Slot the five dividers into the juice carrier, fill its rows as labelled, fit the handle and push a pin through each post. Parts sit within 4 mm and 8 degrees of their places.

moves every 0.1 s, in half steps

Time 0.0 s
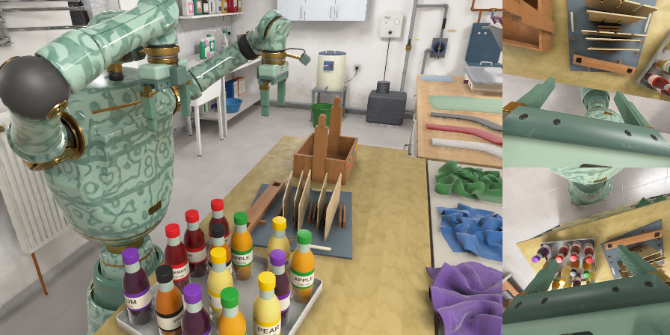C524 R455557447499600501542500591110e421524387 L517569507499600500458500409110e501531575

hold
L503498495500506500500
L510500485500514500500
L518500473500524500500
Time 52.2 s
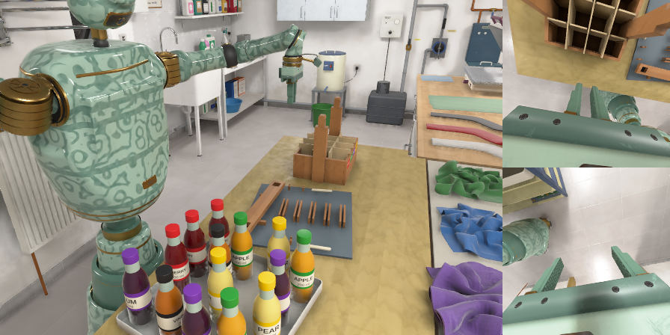C524 R336588341501600500461500408090e312522409 L536581573499600500460500408016e479543614

R500458500e507426497 L502458501e498462499
R500458500e508426496 L500460500e499462497
R500460500e511424495 L500460500e499462497
R500468500e512428493 L500468500e498464499
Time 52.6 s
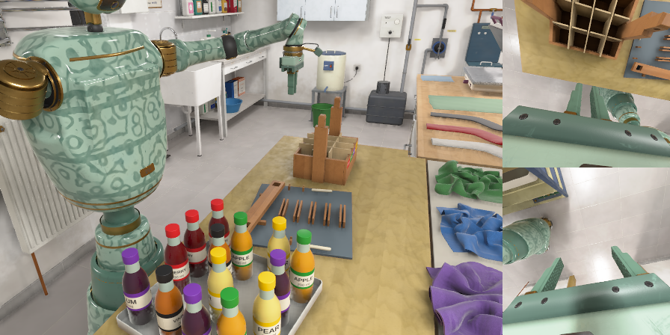C524 R336579341500600500460500408090e314507408 L536572573499600500460500408016e479535613

R500480500e516440491 L500482500e498474499
Re514462493
hold
hold
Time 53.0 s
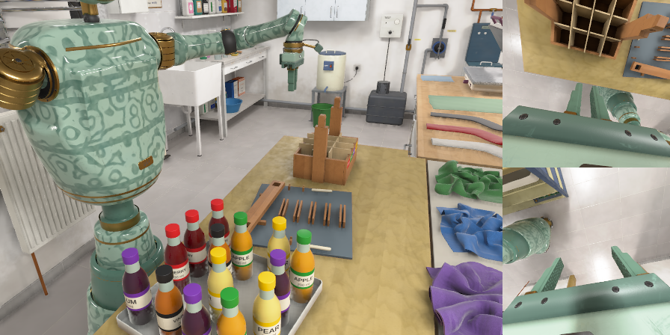C524 R336577340500600500460500408090e317498406 L537570573499600500460500408016e479532613

hold
hold
R500498500 L500498500 B500501502
B502504509
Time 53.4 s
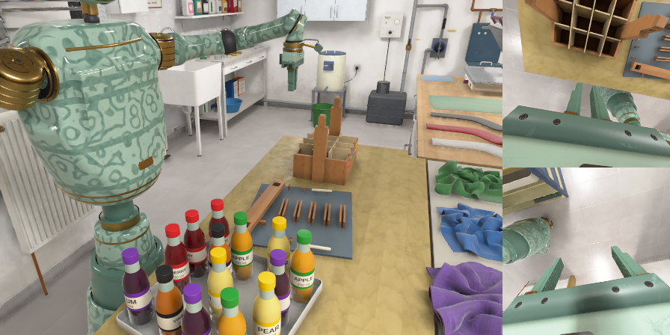C524 R336576341501600500460500408090e317498406 L536570573499600500460500408016e479532613

B505509520
B508514532
R505496503499500502500 B510519542
B512524552
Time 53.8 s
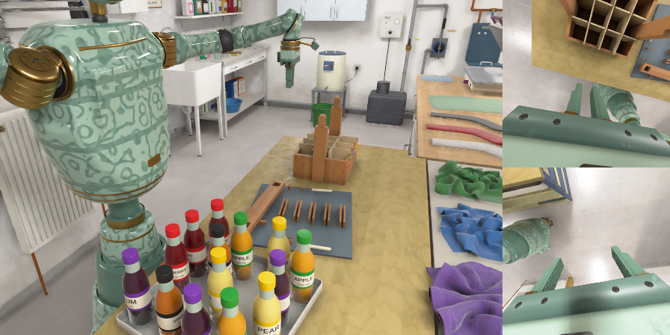C524 R355576340500600500468500405090e330498404 L535570589500600500468500405016e474532624

B514528560
B515531568
R499498502 B516534574
B517536579
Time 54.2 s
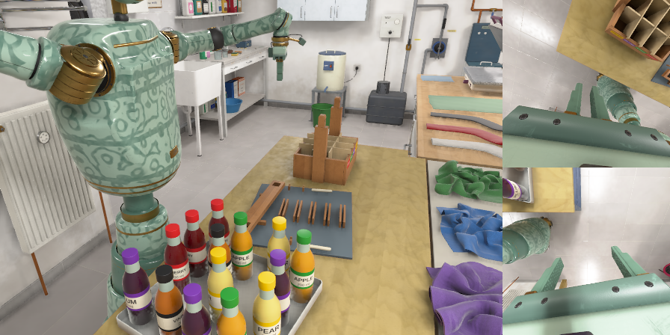C524 R391576344500600500484500401090e361498404 L529570619499600500484500401016e461532647

B518537581
B518537582
B517538582
B517537580
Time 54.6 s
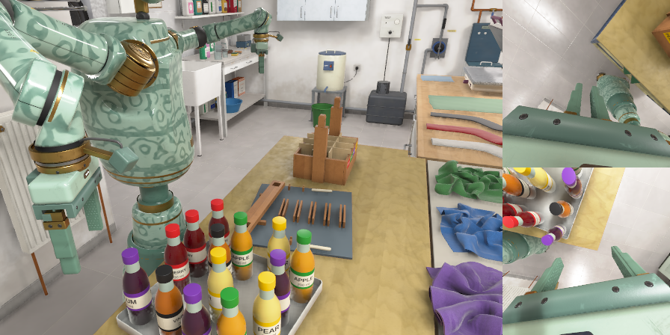C524 R448576363500600500511500401090e398498411 L508570664499600500510500401016e438532671

B517535576
B516532571
B514529564
B512525556
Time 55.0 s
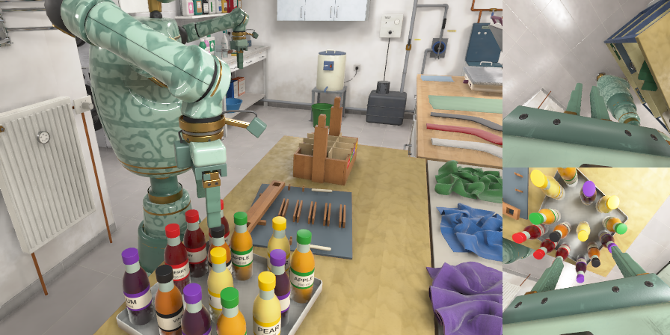C524 R487576388500600500531500405090e429498424 L484570695500600500531500405016e414532687

B510521546
B508516536
B506511525
B504506514
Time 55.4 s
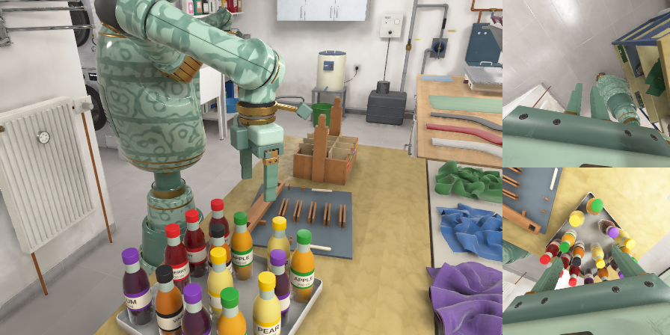C524 R505576405500600500541500409090e444498434 L468570709500600499541500409016e400532693

hold
hold
hold
hold
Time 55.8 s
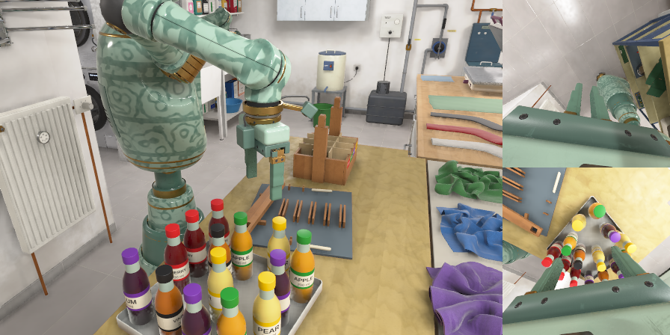C524 R507576405500600500542500409090e445498435 L467569710500600500542500409016e399532694

hold
R512516511503502495460
R527536521505504489460
R539560531507504483468
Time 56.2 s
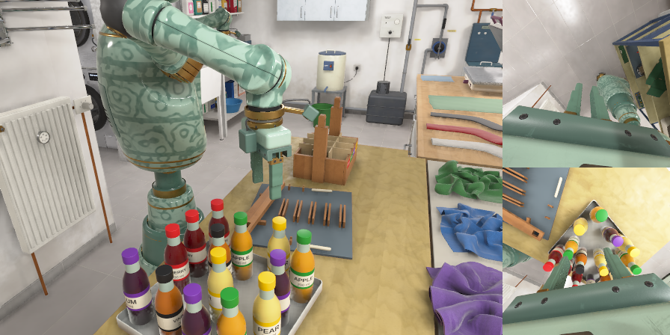C524 R509580407504600502541500409050e445500434 L467570710500600500542500409016e399532694

R544572534508506481500
R533568527508506484500
R517550514506504487500
R504526505503502492500
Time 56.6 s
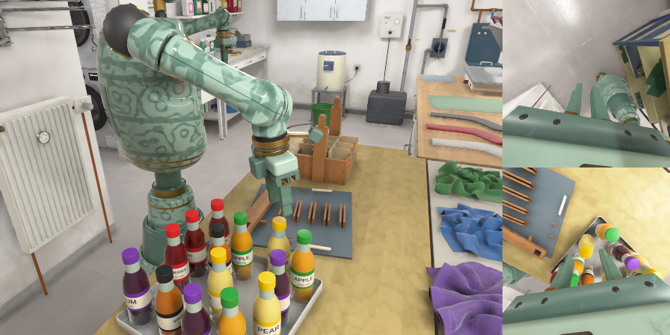C524 R516592412514599506537501407047e445509431 L467570710500600500542500409016e399532694

R499508502
hold
hold
hold
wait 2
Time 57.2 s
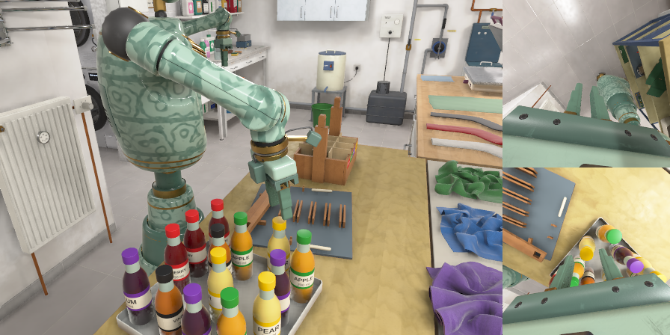C524 R516594413516598507537500407047e445509430 L467570710500600500542500409016e399532694

hold
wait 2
R498516499
R498534499
R500544500
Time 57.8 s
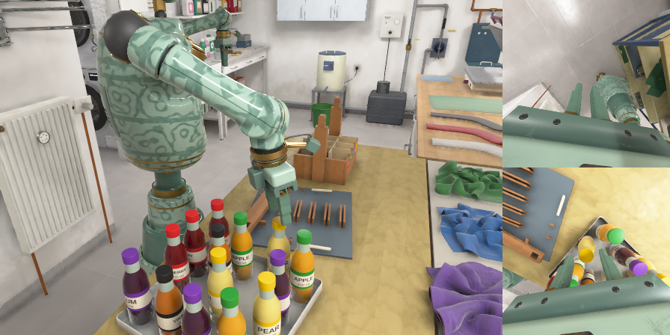C524 R516597413516598507537500407047e446511430 L467570710500600500542500409016e399532694

R500542500e507526493
R500532500e504522493
R500518500e505512496
R500506500
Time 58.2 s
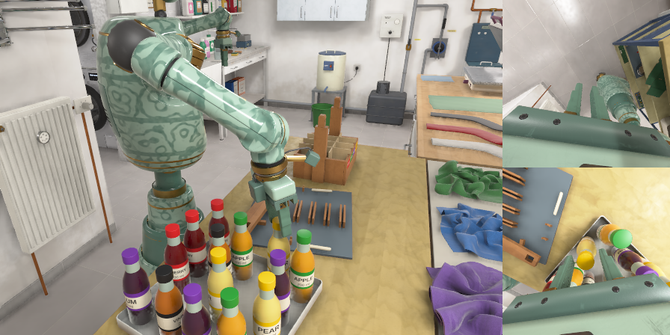C524 R516604413516598507537500407047e447514429 L467569710500600500542500409016e399531694

R500502500
hold
R498500499500500500460
R498500499500500500460
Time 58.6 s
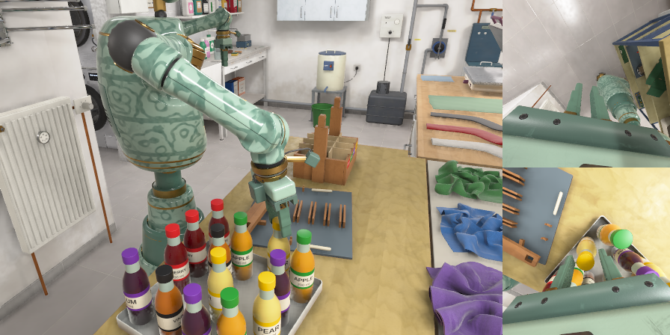C524 R516605413516598507537500407031e447515429 L467570710500600500542500409016e399531694

R500498500500500500460
R500498500500500500490
R500498500500500500490
R500498500501500498490
hold
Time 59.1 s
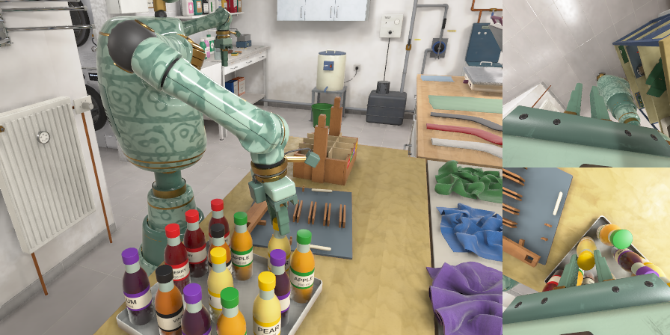C524 R516605413517598507537500407029e447515429 L467570710500600500542500409016e399531694

hold
hold
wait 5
R499474502
R501448506
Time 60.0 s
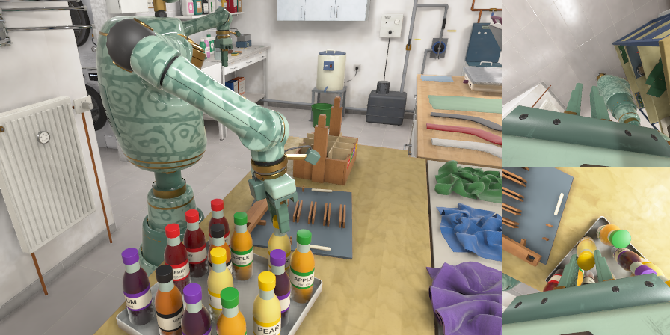C524 R516602413517598507537500407029e447514429 L467569710500600500542500409016e399531694

R512430525500494500500
R527428549500490500500
R539446574500488500500
R550466591500486500500e526492501
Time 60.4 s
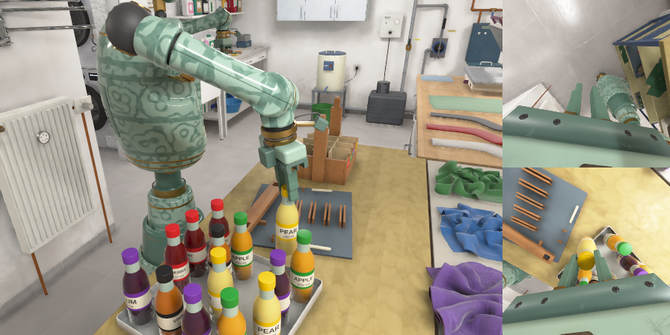C524 R522590424515599508543500410029e447507431 L467570710500600500542500409016e399531694

R553478600501486498500
R554478599501488498500
R552480599503488499500
R553480600501486498500
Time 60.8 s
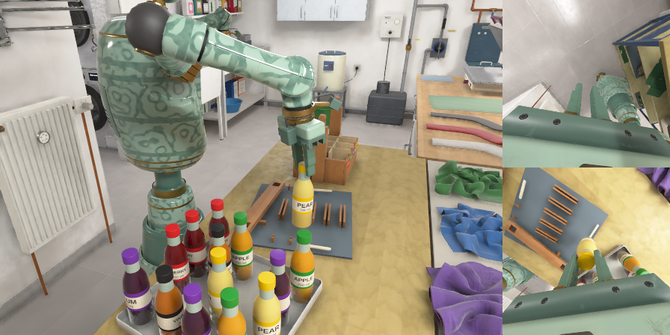C524 R532586442515599509551501414029e456507430 L467570710500600500542500409016e399532694

R553478600501486498500
R553478600501486498500e566528498
R553478600503488499500
R553478600501488498500
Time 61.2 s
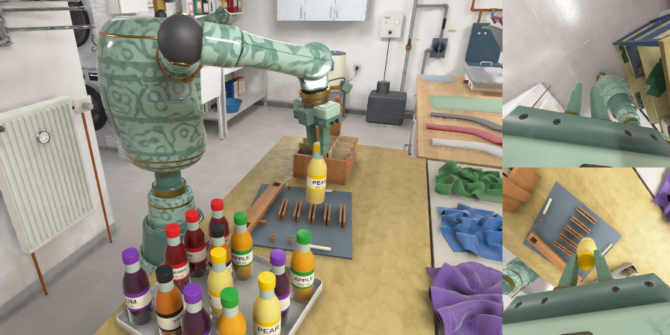C524 R544582466513599511560501420029e470512430 L467570710500600500542500409016e399531694

R553478600501488498500
R553478600501486498500
R553478600503486499500
R553480600503486499500
